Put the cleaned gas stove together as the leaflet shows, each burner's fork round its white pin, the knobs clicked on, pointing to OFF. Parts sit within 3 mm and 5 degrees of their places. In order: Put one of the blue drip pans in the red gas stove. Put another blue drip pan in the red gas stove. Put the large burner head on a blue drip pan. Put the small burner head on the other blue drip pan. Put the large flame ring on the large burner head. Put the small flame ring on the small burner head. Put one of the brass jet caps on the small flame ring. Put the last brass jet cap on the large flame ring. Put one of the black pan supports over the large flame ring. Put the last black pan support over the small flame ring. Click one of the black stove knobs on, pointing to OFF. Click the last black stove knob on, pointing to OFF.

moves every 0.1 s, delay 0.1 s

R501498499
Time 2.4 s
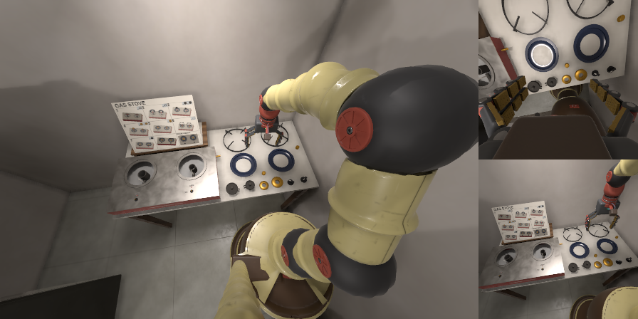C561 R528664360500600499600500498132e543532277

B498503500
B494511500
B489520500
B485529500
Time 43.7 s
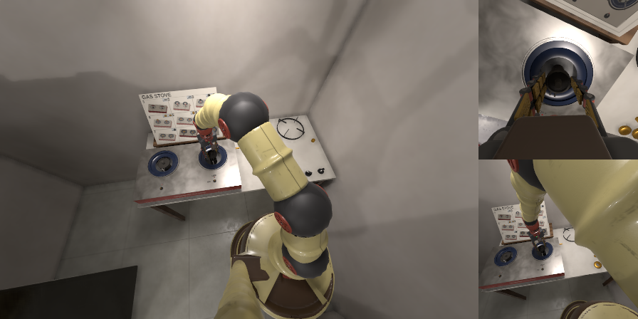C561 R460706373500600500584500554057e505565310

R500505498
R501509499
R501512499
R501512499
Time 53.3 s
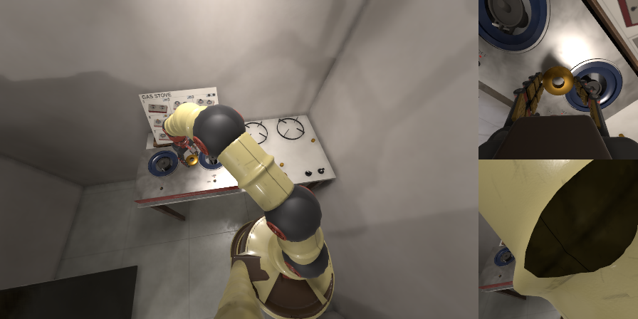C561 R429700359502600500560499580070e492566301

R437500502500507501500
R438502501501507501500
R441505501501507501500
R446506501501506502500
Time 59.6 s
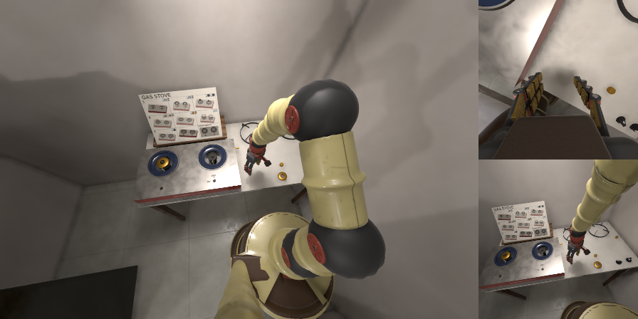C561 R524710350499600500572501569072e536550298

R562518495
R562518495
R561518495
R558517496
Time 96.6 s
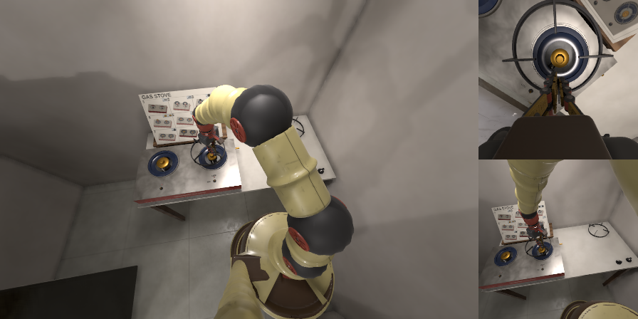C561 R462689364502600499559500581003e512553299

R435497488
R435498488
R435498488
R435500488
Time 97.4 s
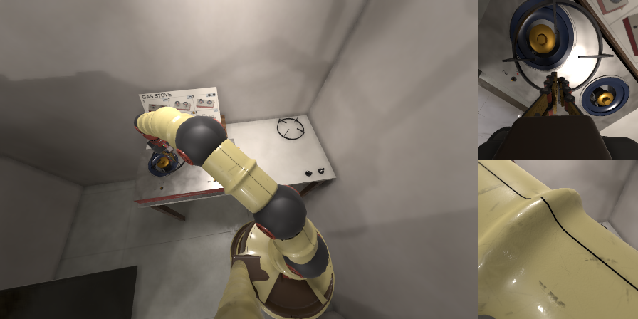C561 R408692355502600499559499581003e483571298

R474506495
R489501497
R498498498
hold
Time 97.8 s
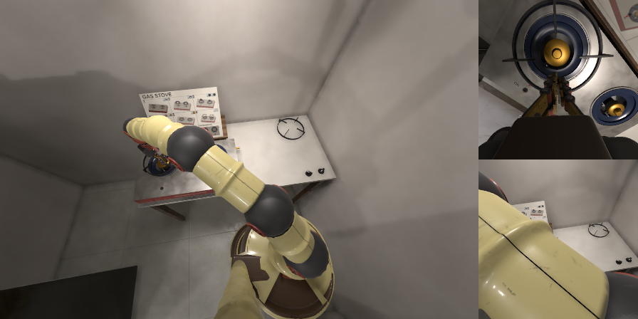C561 R398695353501600499559500581003e475578298

hold
R499504500500501501500
R499510500
R500514499
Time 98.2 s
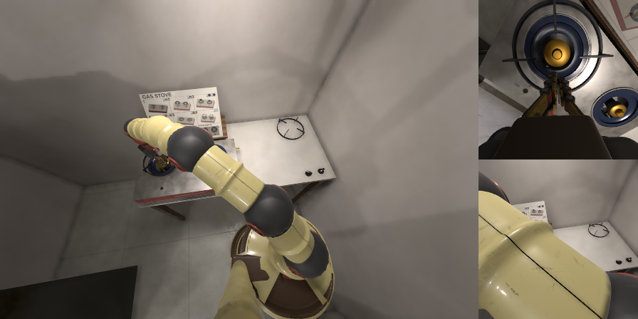C561 R397697353500600499559501580003e475579299

R500514499501500502500
R501512498
R501509499
R501506499
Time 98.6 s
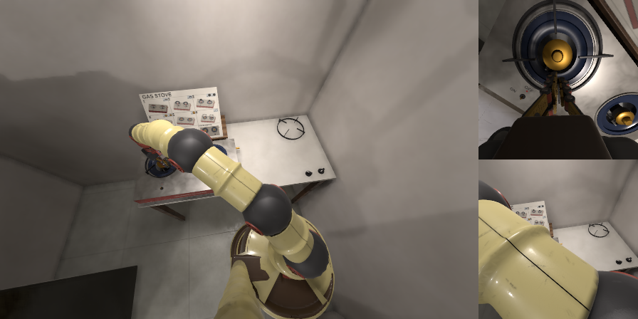C561 R397704353499600499560501580003e474582300

R501503499
R501499499
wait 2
R501499499500501500510
R501499499500501500508
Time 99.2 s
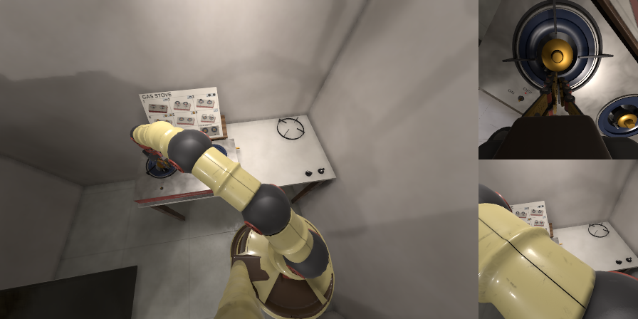C561 R397706353499600499559501580003e473584300

R501499499500500500500
hold
hold
hold
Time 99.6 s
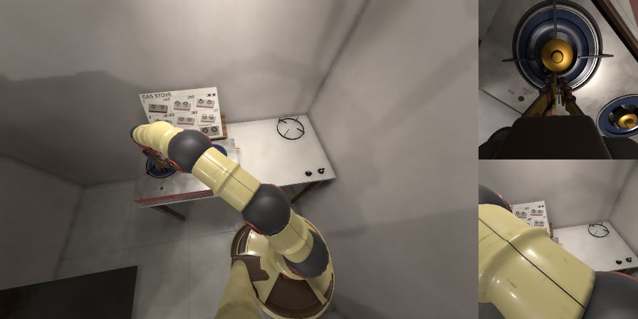C561 R397706353499600499560501580009e473584300

hold
hold
R502494499
R502488499
R507481501500500500503
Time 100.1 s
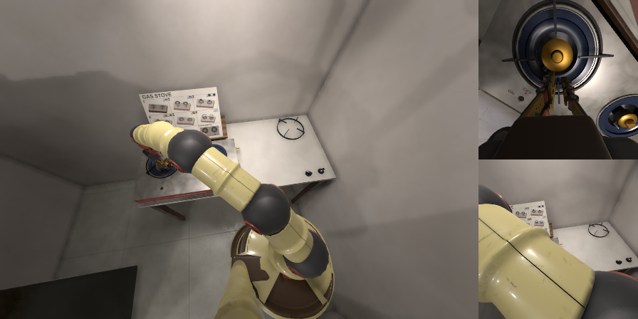C561 R397706353499600499560501580014e473584300

R517475505
R532478511
R547486518
R558494523
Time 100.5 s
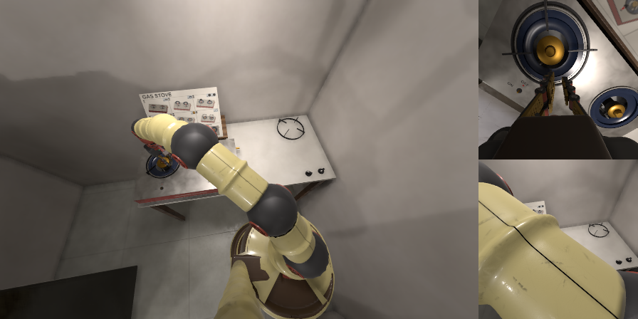C561 R404698356499600499560501580017e479576300

R562499524
R563501524
R563502523
R562502523
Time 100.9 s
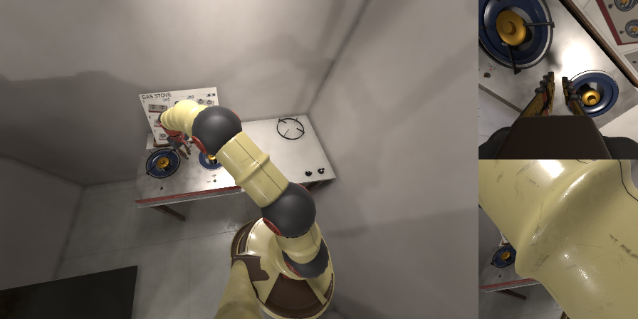C561 R430697366499600499560502580017e492568304

R563502524
R563502525
R563503524
R563504524
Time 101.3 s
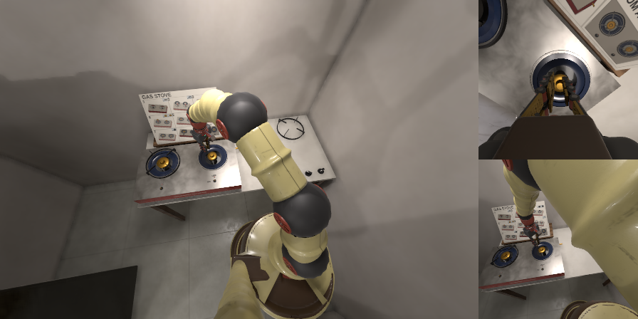C561 R456699377498600499560502580017e505564310

R563505524
R562506523
R562506523501500498500
R563506524
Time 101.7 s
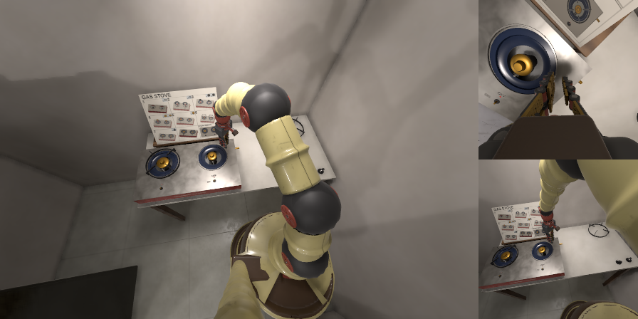C561 R483702388498600499560502580017e518564315

R563507524
R563507524
R563506524
R563506524
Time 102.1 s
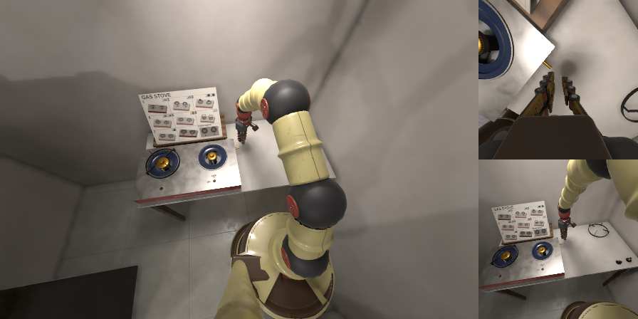C561 R510706399499600499560501580017e530567322

R562506524
R562507524
R563507524501499499500
R563507524
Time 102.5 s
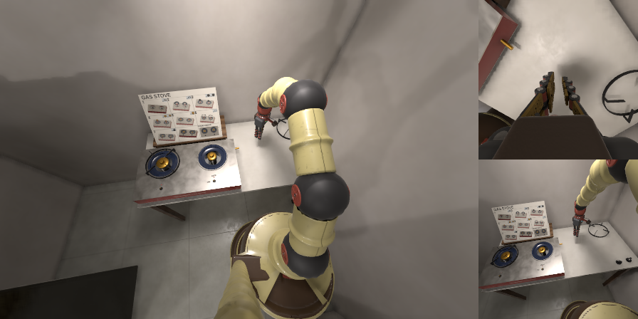C561 R536709409499600499560501580017e543572329

R562506524
R562506524
R563506525
R563507524
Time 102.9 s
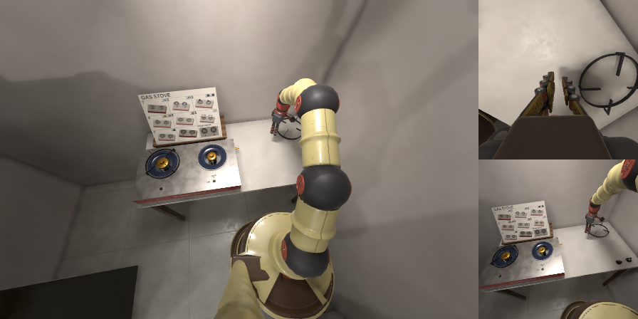C562 R563713420499600499559501581017e557580336

R562507524
R560507524
R558506523
R548505518
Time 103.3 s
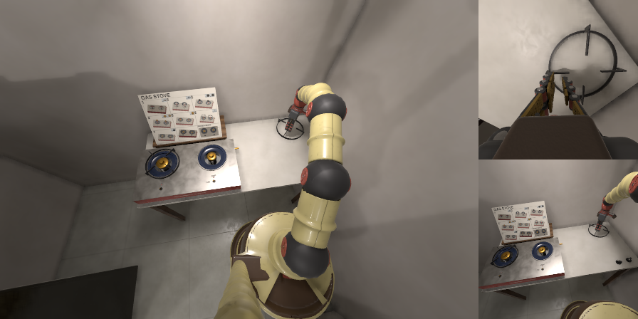C562 R590717431499600499559502581017e571594342

R534503512
R518500507
R506498503
hold
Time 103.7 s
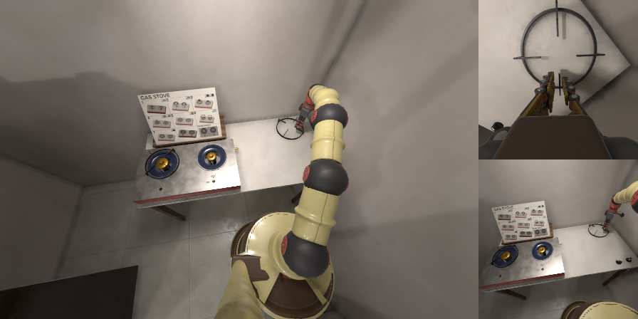C562 R605719437499600499559501581017e578605345

hold
hold
hold
hold
R497498499
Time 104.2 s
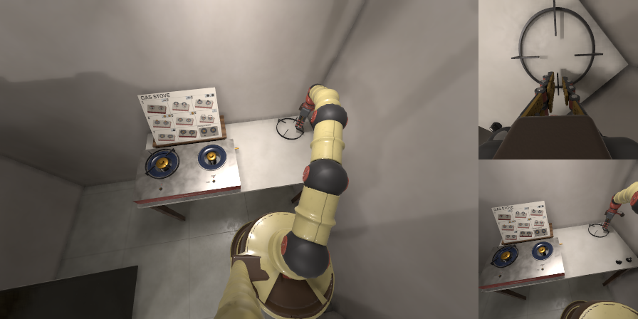C562 R606719437499600500559501581017e579605345

hold
hold
hold
R499503498
R500509498
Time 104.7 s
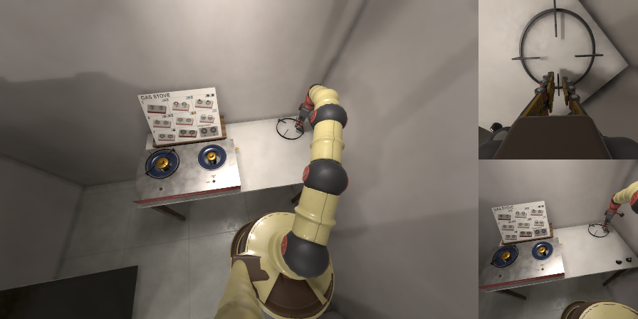C562 R606719437500600500559500581017e578605345

R500514498
R500516498500500499483
R499513498
R498507498
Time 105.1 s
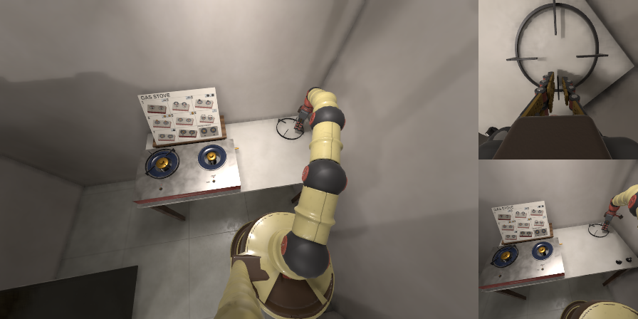C562 R606725437500600499559500581017e579609346

R499501499
hold
hold
hold
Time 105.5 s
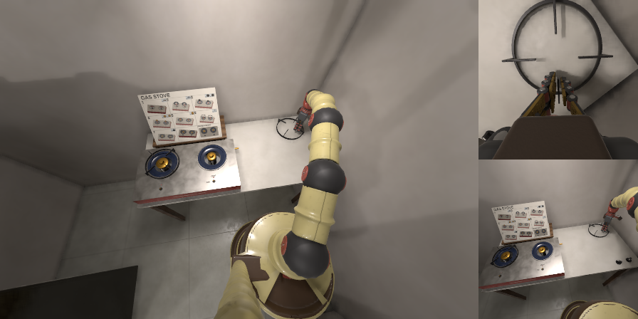C562 R606727437500600500559500581007e579611346

hold
hold
hold
hold
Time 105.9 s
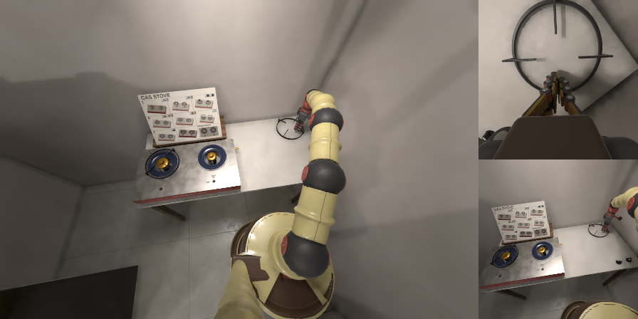C562 R606727437500600500559500581003e579611346

R499498498
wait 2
R497493496
R492486493
R480478486
R466473478
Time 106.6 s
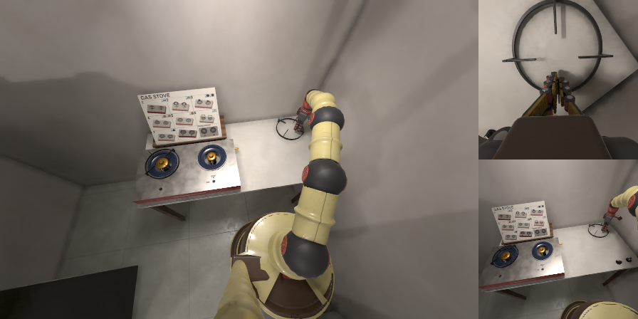C562 R604726435501600499559500581003e577607345

R454474470
R448478465
R446481463
R446481464
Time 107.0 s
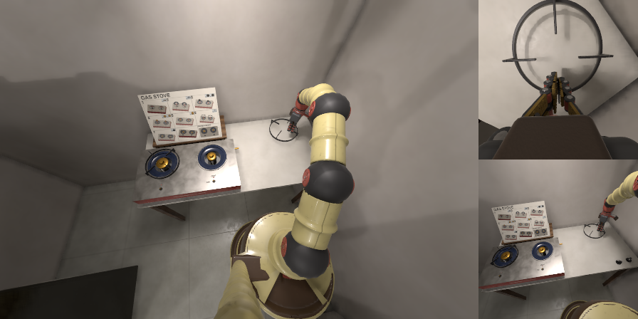C562 R587716424501600501559499581003e568587338

R445480464
R445480464
R446480464
R446480464
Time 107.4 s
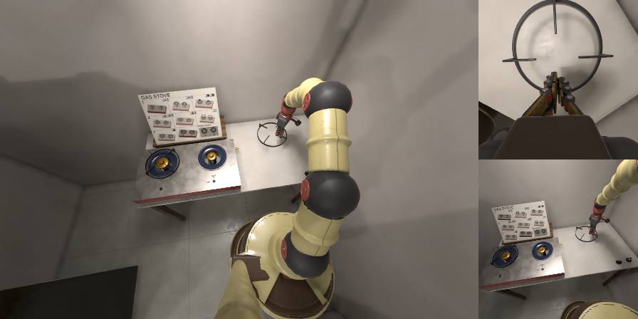C562 R563709408502600500559499581003e556571327

R446480463
R446480464
R446481464
R445480466
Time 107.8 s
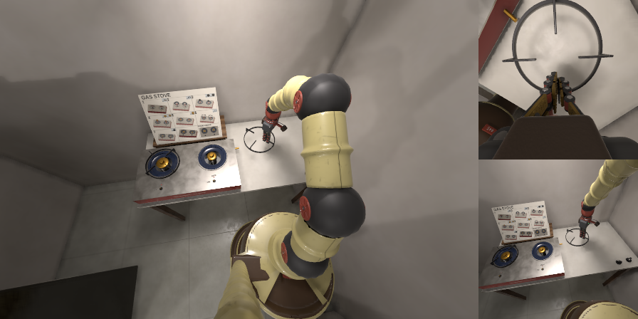C561 R540701393502600500559499581003e544559316

R443480468
R442480472
R440482476
R438484479
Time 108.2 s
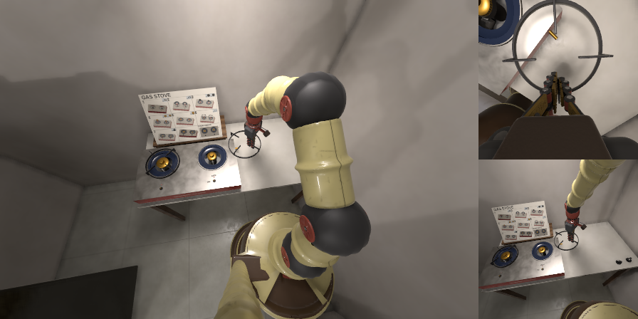C561 R516694379502600500559499581003e534552305

R437490480
R437496481
R440504481
R445509482
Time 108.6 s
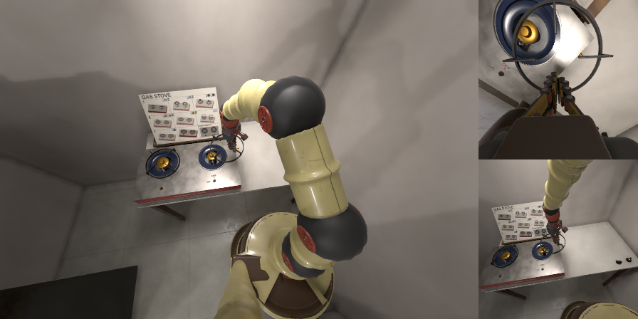C561 R489690370502600500559499581003e522551300

R458509487
R473506491
R488502496
R497499499500501502500
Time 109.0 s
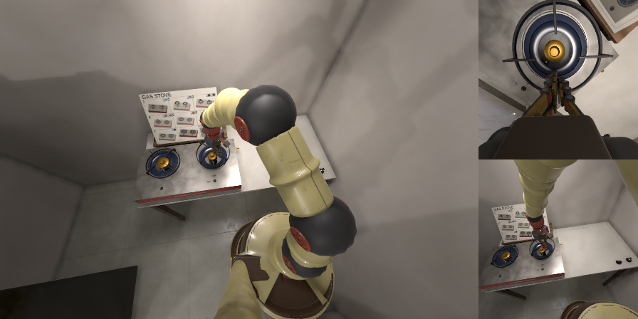C561 R471695364502600499559499581003e514554300

hold
hold
hold
hold
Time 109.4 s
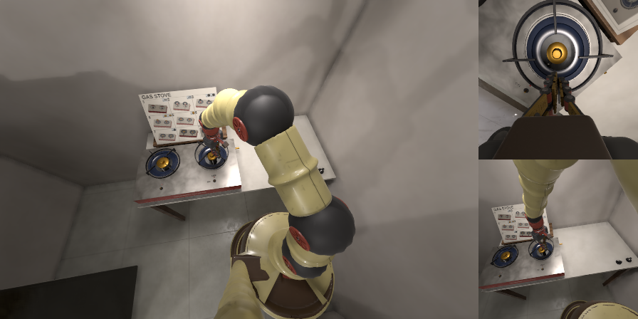C561 R470695364501600499560500580003e513554300

R502497500501500501500
hold
hold
hold
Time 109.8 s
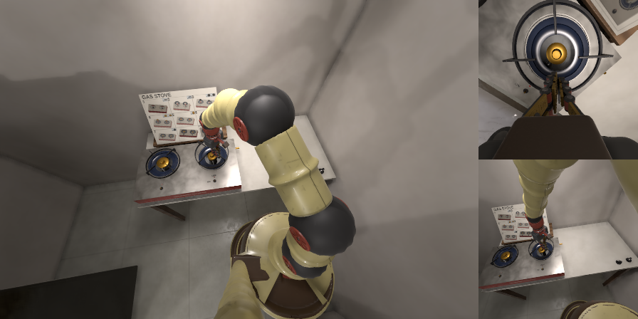C561 R470695364501600499560500580003e513554300

hold
R500503499
R500510498
R500514498
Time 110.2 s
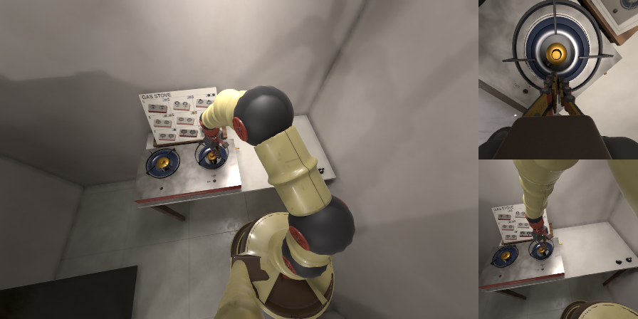C561 R470697365501600499560500580003e513555301

R500514499
R500512499500499501500
R501509498
R501505499
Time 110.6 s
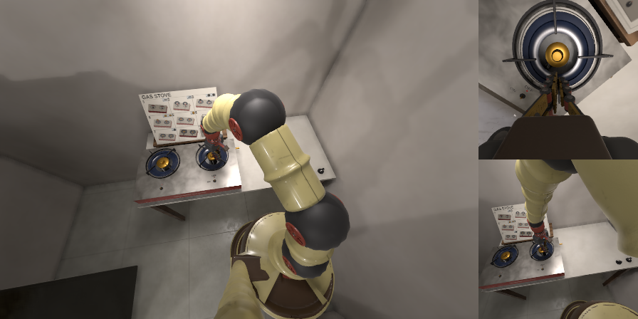C561 R470704364501600499559501581003e511559303

R501503499
hold
hold
hold
R501499499500500499510
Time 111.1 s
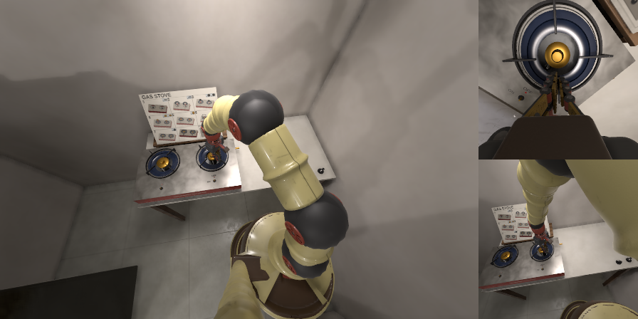C561 R470706364500600499559501581003e510560304

R501499499500500499508
hold
hold
hold
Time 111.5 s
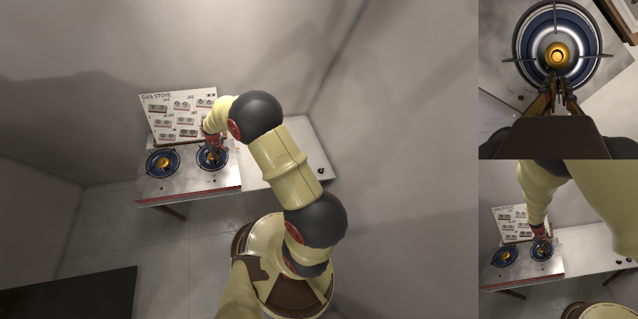C561 R470706364501600499559500581013e510560305

hold
R501494499
R501488499
R506482499500500500511
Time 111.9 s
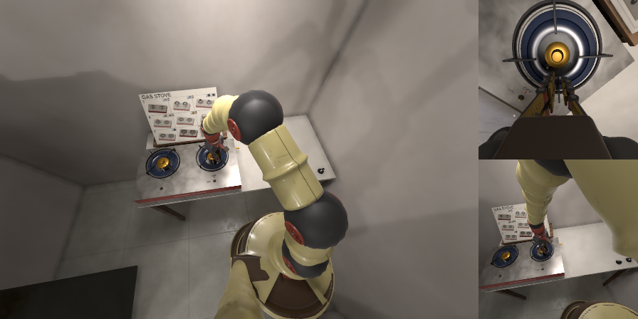C561 R470705364501600499559500581014e510560304

R516477498
R531478497500499500500
R547484495500498500500
R558493494500498500500
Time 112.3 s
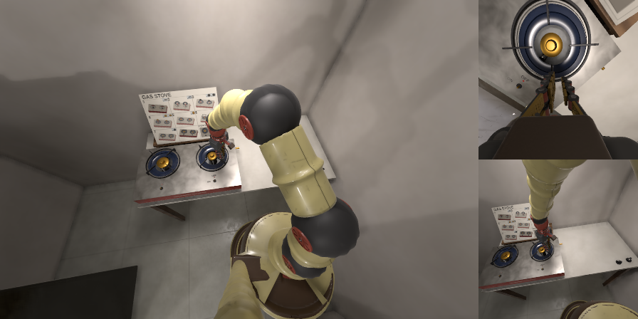C561 R479697364501600499558500581016e516554300

R562501495500497500500
R563508495
R563512494500497499500
R563513494500497499500
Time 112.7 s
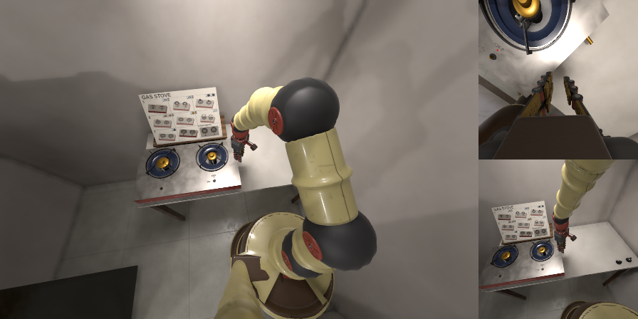C561 R505698362500600499555501583025e528549298

R564513494500497499500
R564513494500497499500
R564513494501497499500
R564514494501498498500
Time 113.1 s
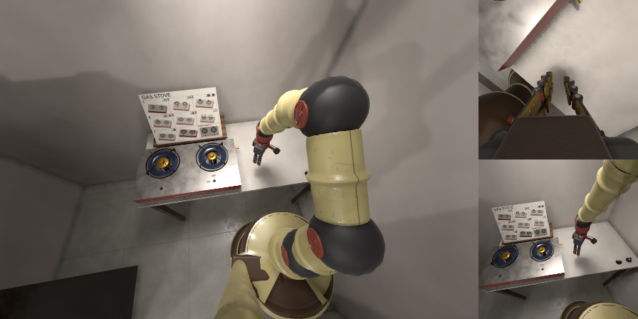C561 R532705360499600499551501586025e540550300

R564513494500498498500
R564514494500497499500
R564514495501497499500
R564514494500497498500
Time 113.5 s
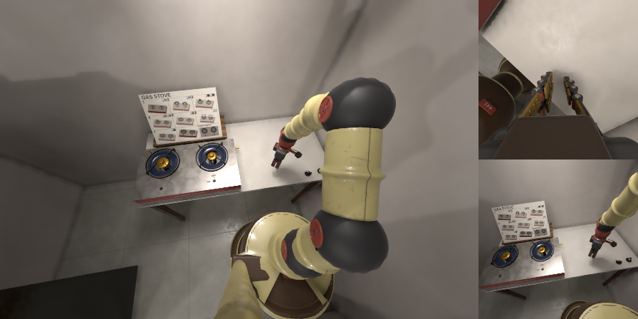C561 R559711358499600500548501588025e553552302

R564513494500497498500
R564513494500497498500
R564514494500498498500
R562514495501498499500
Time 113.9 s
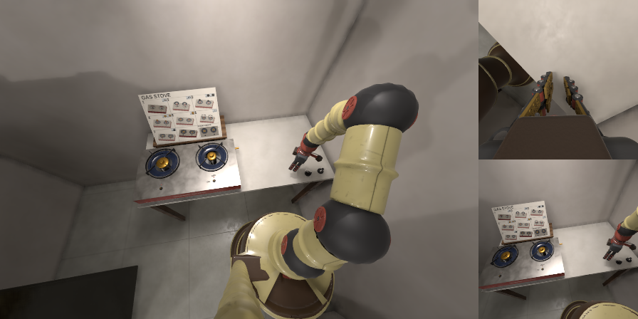C561 R586717355499600499544501590025e567557305

R559513494500497499500
R549510495
R534507497500499498500
R519503498
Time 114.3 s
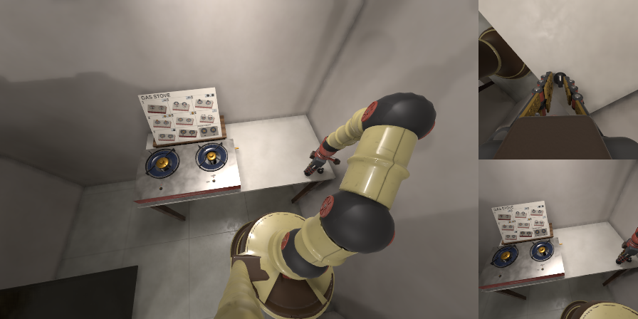C561 R608723354498600500541501591025e582563306

hold
hold
R499499500
hold
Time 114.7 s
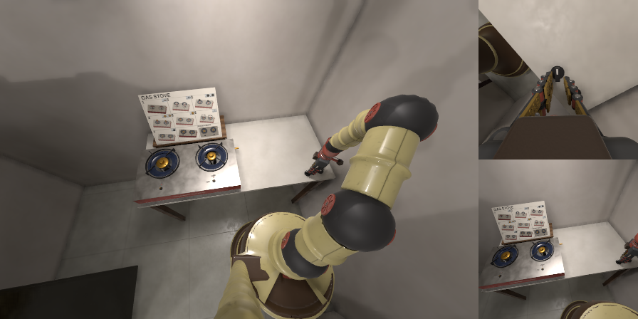C561 R612723353500600500541500591025e585564307

hold
hold
hold
hold
R496503500500499500500
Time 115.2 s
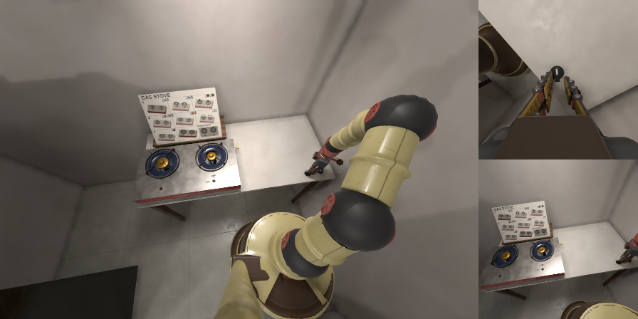C561 R612724353500600500541500591025e584564307

R494509500
R495515499
R497517499501500500475
R498514499
